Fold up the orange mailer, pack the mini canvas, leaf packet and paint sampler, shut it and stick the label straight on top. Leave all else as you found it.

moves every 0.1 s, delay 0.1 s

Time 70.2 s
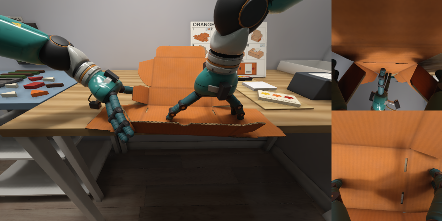C532 R528550316501598521600497505126t500403630i512591635m488597632e588450290 L487546319577564493510498599126t500602626i512399629m488399629e391475278 E500532

Rt500507505i500499501m500494504 Lm500499499
Rt500506505 L505500501
Rt500507505 Lt500501500
Rt500508506i500497502m500492505 Lm500499500
Rt500510506i500496502m500491505 L504499501i500510506m500499500
L503498501t500499501i500513509m500501501
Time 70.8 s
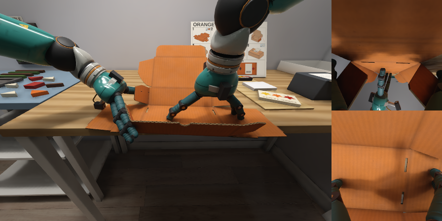C532 R529550316501598521600497505126t500403630i512592635m488597632e589450290 L489546319577563493511498599126t500603625i512399629m488395626e393476279 E500532

Rt500508506i500497502m500492505 L502496501500499500500i500513509
Rt500507505i500499501m500494504 L502495501500498500500i500511507
L501494501i500510506
Rt500506505 L500495501500499500500
Rt500506504i500499500m500495503 L499495501500498500500i500505503
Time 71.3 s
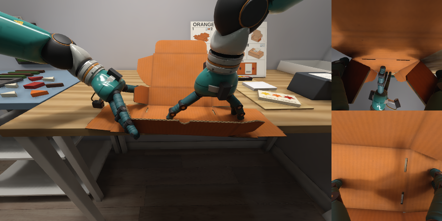C532 R528550316501598521600497505126t500403630i512592635m488597632e589450290 L489544319577563494510498600126t500603626i512417641m488396627e392475279 E500532

Rt500508506i500497502m500493505 L499495501500498499500t500495503i500503501m500505504
L500496501500498499500t500486509i500511504m500511508e498493499
Rt500507505i500498501m500494504 L500496501t500477514i500521507m500517512e498493499
Rt500506504i500499500 L500495502500498500500t500478513i500524508m500516511
Rt500504503i500500499m500495503 L500497501t500481509i500525507m500518509
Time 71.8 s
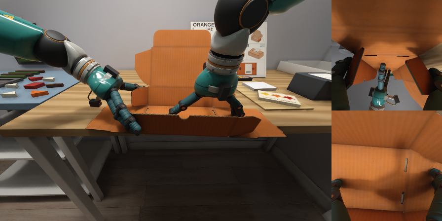C532 R528550316501598521600498505126t500404631i512592635m488598632e589450290 L488542318578562496507497600126t500589635i512424644m488409637e390473278 E500532

L501497502500499499500t500478510i500532507m500524508
Rt500505504i500499501 Lt500481508i500531506m500521506
Rt500506504m500494504 L502499503500499500500t500480509i500535504m500518506
L503500504t500482507i500537502m500512504
Lt500487505i500528502m500508503
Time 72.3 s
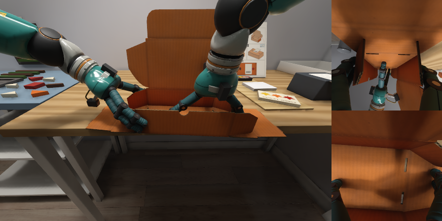C532 R529550316501598522600498505126t500403630i512592635m488597632e589450290 L487541318579562498505497600126t500576643i512432647m488432646e389472277 E500532

Lt500494503i500522502m500502502
Rt500508506i500497502m500492505 Lt500497501i500517502m500498500
Rt500510507i500496503m500491506 L504501503499498500500t500501500i500513502m500495499
L506500503499496500500t500501500i500511503m500493498
Rt500509506i500497502m500492505 L507500502499494500500t500501500i500510503m500493498
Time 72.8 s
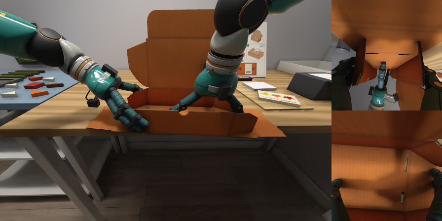C532 R529550316501598522600498505126t500404631i512592635m488597632e589450290 L488541318579561500503497600126t500579642i512431645m488428646e389472277 E500532

Rt500507505i500498501m500493504 L507501502499493500500t500501500i500509502m500495498
Rt500505504i500499500m500494504 L507501502i500508502
Ri500500499m500495503 L506501503500502500500m500498499
Rt500504503 L505501503500507500500t500499500i500507502
Ri500501500 L505501503500509500500i500507502m500499499
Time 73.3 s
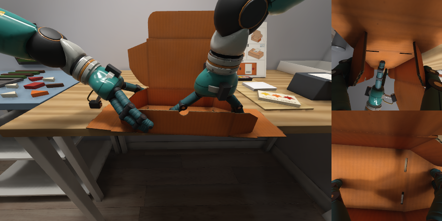C532 R529550316501598522600497505126t500403630i512592635m488597632e589450290 L490541318579562502499498600126t500584640i512430645m488421643e390471278 E500532

L506501503500510500500t500498501i500506502
R502514498t500505504i500500501 L505501503501510500500
Rt500506505i500498502m500494504 L503501502501507500500m500500501
Rt500508506i500496502m500492505 L502501502500502500500i500507502m500500501
Rt500509506i500496502 L501501501500499501500t500495503i500509502m500504502
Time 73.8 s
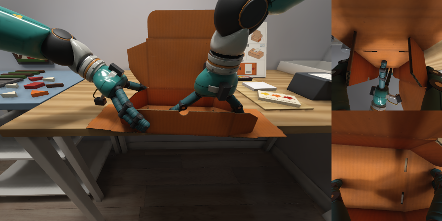C532 R529550316501598522600498505126t500403631i512593635m488597632e589450290 L491541318579561493510498599126t500587639i512428645m488418642e392474279 E500532

Rt500508505 L499501501500498501500t500493504i500512503m500510504
Rt500507504i500498501m500493504 L499501501500498500500i500513503m500511504
Rt500506504i500499501m500494504 Lt500493504i500514503m500510504
Rt500505504m500495503 Lt500493503i500515503m500508503
Rt500507505i500498501m500493504 L501501502500500501500t500494503i500513503m500504502
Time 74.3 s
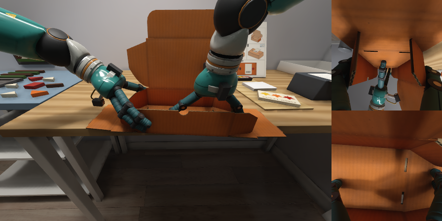C532 R528550316501598522600497505126t500403630i512592635m488597632e588450290 L490541318579561496507498600126t500584640i512430645m488425645e391473278 E500532

Rt500510507i500496503m500491506 Lt500496502i500511503m500500501
Rt500511507i500495503m500490506 Lt500497502i500510503m500498500
Rt500510507m500491506 L500502502t500498501i500505501
Rt500508506i500497502m500492505 Lt500499500i500501500m500503501
Rt500507505i500498501m500493504 L501503502499500500500t500500499i500499500m500502501
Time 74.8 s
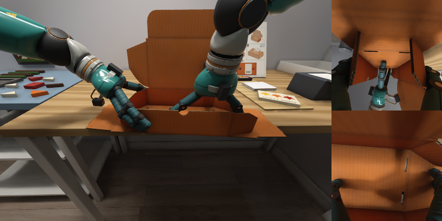C532 R528550316501598522600497505126t500403630i512592635m488597632e588450290 L490541318579561496507498600126t500585640i512429645m488421644e391473278 E500532

Rt500506504i500499500m500494503 L501503503t500502499i500498500m500501501
Rt500505504i500500499m500495503 Lt500503498i500497500m500499500
Rt500504503m500496503 L501503503499500501500t500503498i500497500
Rt500506504i500500501m500495503
Ri500499501 L501503502499500500500m500503502
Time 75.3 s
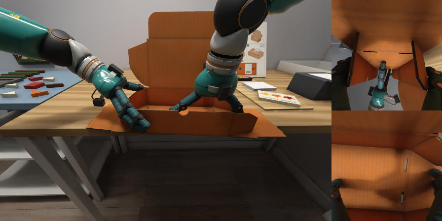C532 R528550316501598522600497505126t500403630i512592635m488598632e588450290 L491541318579562495507499600126t500588637i512425644m488417642e391474279 E500532

Rt500507505i500498502m500493504 Lt500494504i500508503m500506503
Rt500509507i500496503m500491506 Lt500491506i500510504m500508504
Rt500512508i500494504m500489507 Lt500492505i500509503
Lt500495503
Rt500510507i500495503m500490506 Lm500507503
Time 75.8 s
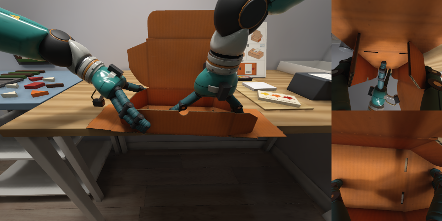C532 R528550316501598522600498505126t500404631i512592636m488597632e588450290 L490541318579561495507500600126t500584640i512428646m488419643e391474279 E500532

R504509497498498500500m500491506 Lm500506502
R507490494496502503500t500507505i500498501m500493505 Lm500505502
R514469491494507506500t500501501i500503498m500498502
R527456492491514510500t500494495i500508495m500503498e542473472 Lt500495503i500508502m500506503
R540459490488520512500 Lt500496502i500507501m500504502
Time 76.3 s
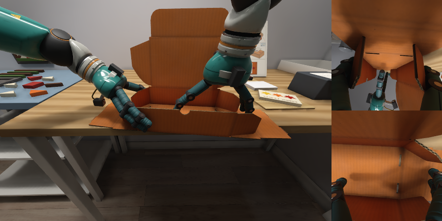C532 R533541313497599515600503497126t500408634i512591636m488593635e594446286 L491541318579561495507500600126t500583641i512431647m488424645e391473278 E500532

R545467491486523513500 L500501497500499500500t500497502
R544475493485524514500 L500502495500498500500t500498501i500504500m500500501
R538486497484526515500m500501499 L499502495500497500500m500499500
R531496501483526516500 L499502494500497500500t500498501i500503501
R525503503483526516500 L499502495499497500500
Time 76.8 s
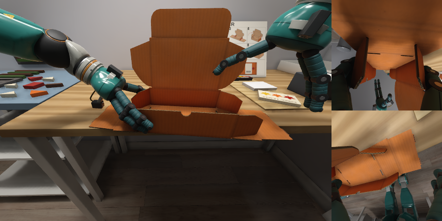C532 R554527309473596495583521449126t500403630i512597632m488597632e619441265 L491542317579561498503499600126t500583641i512432646m488424646e390473278 E500532

R522507504484527515500 L500501495499498500500t500498501i500502501
R520509505484527515500 L501501495500498500500
R517512504484527515500 L500501495500497500500t500498501
R512516504484526515500e506514495
R505520506484526516500e504516498 Lm500500499
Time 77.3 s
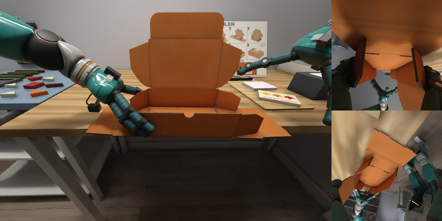C532 R564531311442581490540517410126t500403630i512597632m488597632e627449256 L491542314579561501498500600126t500584640i512431646m488424645e389471277 E500532

R494528507484527516500e501523504 Lm500500499
R487532507485525514500
R490521504492514508500 Lm500500501
R497507501498504502500 Lm500500501
R499500500
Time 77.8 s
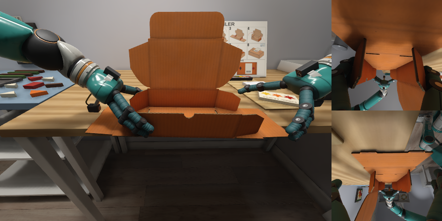C532 R561542314423564500500500400126t500403630i512597632m488597632e628459258 L490542314579561501498500600126t500584640i512431646m488423645e389471276 E500532

R499500499500500500500
hold
hold
L500501499
hold
L500501499
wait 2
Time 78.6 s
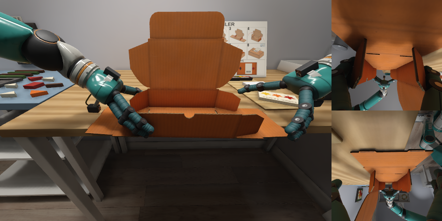C532 R560542314424564500500500400126t500403630i512597632m488597632e628459258 L490542314579561501498500600126t500584640i512431646m488422645e389471276 E500532

R494500498t500504504i500495503m500494504 L500502499
R488500496500501500500t500511509i500488508m500487508
R486500496500502500500t500511509i500488508m500488508
R486500496500502500500t500513509i500490506m500490507 L501502500
R486500495500502500500t500512508i500487508m500488508 L501502500
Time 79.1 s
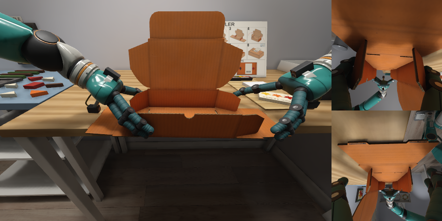C532 R556542312424564501499500400126t500413638i512587639m488586639e628459258 L490542314579561501498500600126t500584640i512431646m488422645e389471276 E500532

R487500496t500512507i500487507m500488507
R493500498500501500500t500511504i500488505m500487504
R498500499t500509502i500488503m500486502
Ri500488501m500487500
R502499500i500488500m500489500
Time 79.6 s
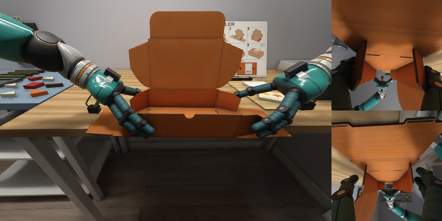C532 R551542311424565503496500400121t500430646i512569647m488566647e628458258 L491542314579561501498500600126t500584640i512431646m488422645e389471276 E500532

Rt500504500i500489500m500489500
Rt500509500i500489500m500488500
Rt500510500i500489500m500502500
R499500500t500510499i500489500
Rt500509499i500489500
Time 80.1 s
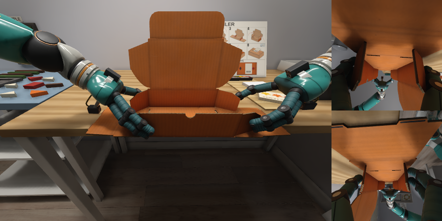C532 R552542311424565503496500400097t500440646i512551647m488557647e628458258 L491542314579561501498500600126t500584640i512431646m488423645e389471276 E500532

R498500500t500509500i500502500
Rt500509500
R498500500t500501501i500496500m500496501
R497500500t500511500i500481498m500486501
R496500500t500524498i500474497m500476501
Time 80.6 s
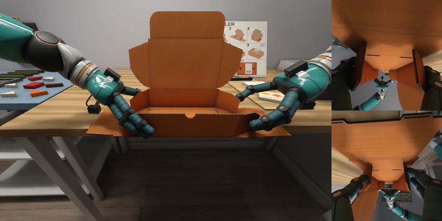C532 R551541311424565503496500400087t500449646i512548647m488558647e628458258 L491542314579561501498500600126t500584640i512431646m488423645e389471276 E500532

R496500501t500529496i500478497m500477500
R496500501t500520496i500484497m500481498
R495500502t500517495i500481496m500479495
R494500502t500509498i500486499m500484497
R494500501t500497501i500498501m500496499
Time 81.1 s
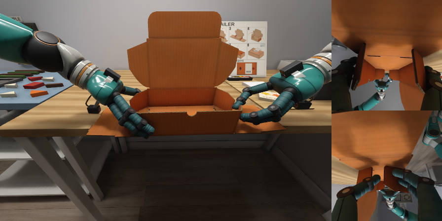C532 R549542311424565503497500400025t500481641i512516642m488530645e627458259 L490542314579561502498500600126t500585640i512432646m488423645e389471276 E500532

R494500501t500481504i500522504m500508502
R493500501t500476504i500528504m500517502
Rm500517501
Rm500514500
R499501499m500511500
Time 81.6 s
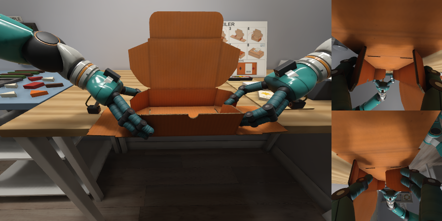C532 R546541312424565503497500400062t500460645i512538647m488540647e626459261 L490543314579561501499500600126t500585640i512431646m488422645e389471276 E500532

hold
R500500500 L500500500500500500500
R498500500m500504500
R495500500m500502500 L501500501
R492500500m500501500 L501500501500499501500
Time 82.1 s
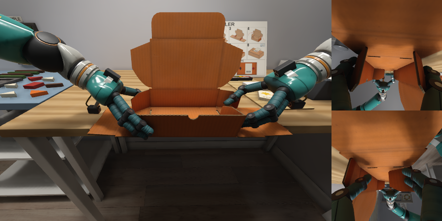C532 R546541312424565503497500400068t500458646i512541647m488546646e626459261 L490543313579561500499500600126t500584640i512431646m488422645e389472276 E500532

R490500501m500499501
R484500501m500498501
R479500501
R477500502m500499500
R479500501m500499500
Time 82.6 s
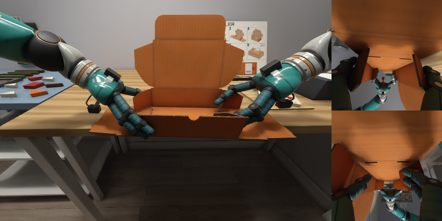C532 R538541312424565503497500400067t500458646i512541647m488543647e623459264 L491542314579562501499500600126t500584640i512431646m488422644e389471277 E500532

R488501500
R496500501m500498500
Rm500498499 Lt500497502i500503500m500504502
Li500492498m500499499
Li500502500m500503502
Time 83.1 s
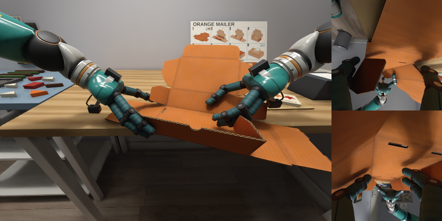C532 R533541313424565503497500400066t500458646i512541647m488541647e621459267 L491542314579562501499500600126t500581642i512435647m488424646e389471277 E500532

Lm500503501
Lt500497501i500507500m500505501
Lt500497502i500505500
hold
Lt500497502i500503500m500503500
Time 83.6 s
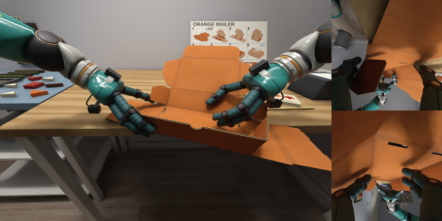C532 R533541313424565503497500400066t500458646i512541647m488541646e621459267 L491543314579562501499500600126t500578644i512439647m488428646e389471277 E500532

hold
hold
R499493497 L499500501t500502499i500495499m500497499
R496483494500500501500 L496500503t500511493i500480495m500486494
R496474491 L494499504t500517488i500469489m500478489
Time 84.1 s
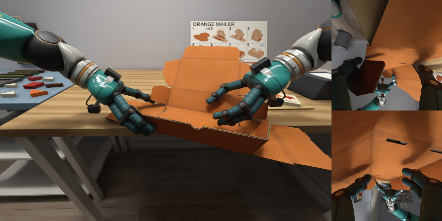C532 R533539312424565503496500400066t500458646i512541647m488541646e621459267 L490542314579562501499500600126t500578644i512438646m488428646e389471277 E500532

R497469489 L493499505500501500500t500517488i500471488m500480489
R504466487 L484497509500505500500m500487492
R513466487499499499500 L473495512501511500500t500505496
R527476492499499497500 L474488510506518503500t500500499
R542491498500499496500e513489476 L483480506513524508500t500499500
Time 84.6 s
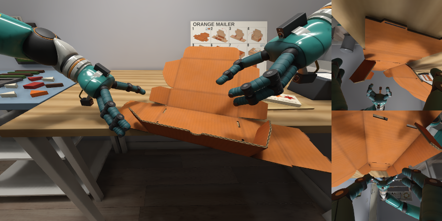C532 R536522306424565502497500400066t500458646i512541647m488541646e626448259 L481541319578562493510498599126t500596631i512406634m488406634e387473275 E500532

R552501501500498495500e511494477 L491475502517526511500
R552504502500498495500e510498480 L496474499519526512500
R536503501 L499475498520526513500
R514501500 L502477499519526513500
L507483499518527512500
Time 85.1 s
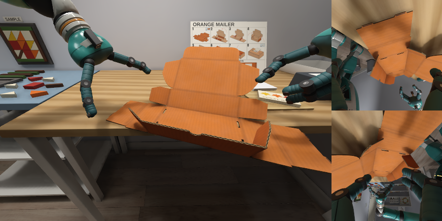C532 R559522306429570501499500400066t500458646i512541647m488541646e631445247 L477528319556581484559475577126t500595631i512405634m488406634e390461278 E500532

L512487500518527512500
R500500501 L519492500518527512500
L524497500518528512500
L527500500517528512500e535486517
L528501500517528512500e538486516
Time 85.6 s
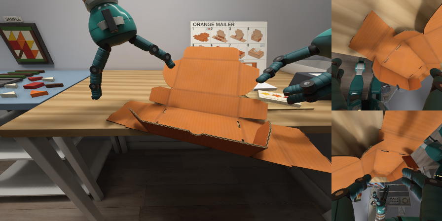C532 R559522306429570501499500400066t500458646i512541647m488541646e631445247 L485523319529595493593474526126t500595631i512405634m488406634e403452286 E500532

L529502500517528512500e538488514
L529503500517527512500
L527510500516526511500
L524520500515524510500
L516531500510516507500
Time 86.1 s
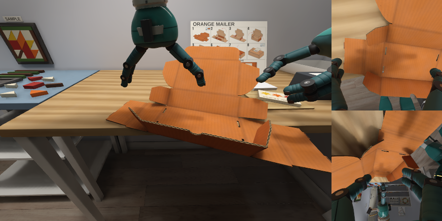C532 R559522306429570501499500400066t500458646i512541647m488541646e631445247 L500527319508599515595496470126t500595631i512405634m488406634e424446293 E500532

L507538500504507503500
L501530500
L499512500
L499501500
hold
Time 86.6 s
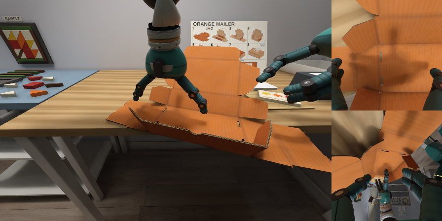C532 R559522306429570501499500400066t500458646i512541647m488541646e631445247 L503539319506598520592503460126t500595631i512405634m488406634e431453295 E500532

hold
L500500500
hold
L500499500
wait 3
Rt500494500i500506500m500506500 L496507503500496500500
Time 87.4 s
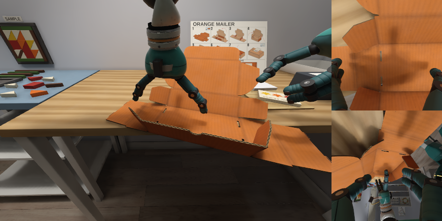C532 R559522306429570501499500400066t500458646i512541647m488541646e631445247 L503539319506598520592503460126t500595631i512405634m488406634e431453295 E500532

Rt500486500i500514500m500515500 L491514506500493500500
Rt500478500i500522500m500522500 L491516506500493500500
Rt500475500i500523500m500523501 L494514505500495500500
Rt500475497i500527496m500527496 L497513502
Rt500482496i500520495m500520495 L498511500500499500500
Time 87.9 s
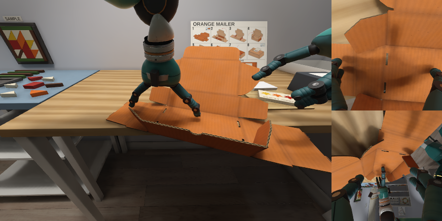C532 R559522306429570501499500400108t500436646i512561648m488562647e631445247 L500545322504598520595503469126t500595631i512405634m488406634e430457296 E500532

Rt500489496i500513495 L492506499500496500500e496499499
Rt500493497 L484502497500493500500i500498498
L479502497500491500500t500496503i500501500m500502501
Rt500499499 L478502497500490500500t500492505i500504502m500505503
L478502497500490501500t500490507i500506505m500507505
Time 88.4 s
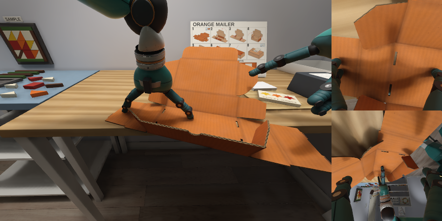C532 R559522306429570501499500400126t500416641i512582642m488581642e631445247 L494548321503598521598502478126t500596630i512405633m488405633e427458295 E500532

L478502496500491501500i500505503
L477503497500491501500t500494504i500502501m500504502
L477504497500490501500t500497502m500502500
L478504496499490501500t500498501i500498499m500500499
L478504497499491501500t500499501i500497499m500499500
